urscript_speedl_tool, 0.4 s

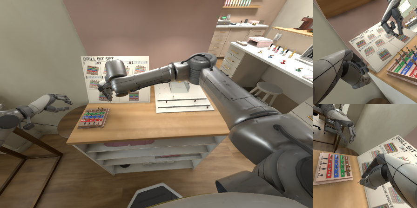R -273 407 452, -6 100 3, -82 -6 57, 0, tips 17 42 135, 17 60 136, 7 47 74, -11 44 66. L -517 439 423, 21 82 53, -30 57 -76, 15, tips 16 -35 134, 24 -66 136, 6 -66 135, -11 -67 131. Base. Head -14 45. Camera 515, 0 71 70, 100 0 0

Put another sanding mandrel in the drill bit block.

speedl(in_tool([0.157, 0.147, 0.038, -0.01, -0.02, 0.22]), a=5) # right
rq_move(255) # right
set_thumb([0.000, 0.000, 0.000]) # right
set_index([0.000, 0.000, 0.000]) # right
set_middle([0.000, 0.000, 0.000]) # right
set_ring([0.000, 0.000, 0.000]) # right
speedl(in_tool([-0.001, 0.001, 0.000, 0.00, 0.00, 0.00]), a=5) # left
rq_move(220) # left
set_thumb([0.000, 0.000, 0.000]) # left
set_index([0.000, 0.000, 0.000]) # left
set_middle([0.000, 0.000, 0.000]) # left
set_ring([0.000, 0.000, 0.000]) # left
set_base([0.000, 0.000, 0.000])
set_head([0.00, 0.00])
